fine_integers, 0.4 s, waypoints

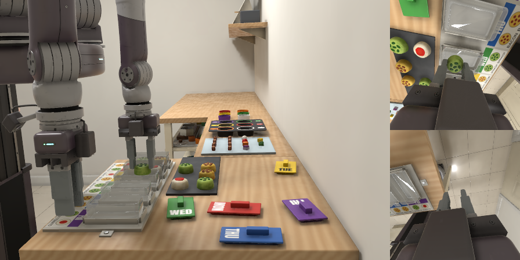R 225 -369 109, 0 0 -100, 0 -100 0, 28. L 258 0 72, 0 0 -100, -100 0 0, 37. Base. Camera 487 -948 330, -9 98 -18, 100 9 -4
22482,-36885,10853,-31383,-42,59,2840,25815,-30,7184,22215,-22209,36,3725,0,0,0

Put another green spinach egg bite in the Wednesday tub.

22469,-36878,10853,-31379,-41,65,2840,25923,5,4431,22209,-22208,76,3463,15,1,1
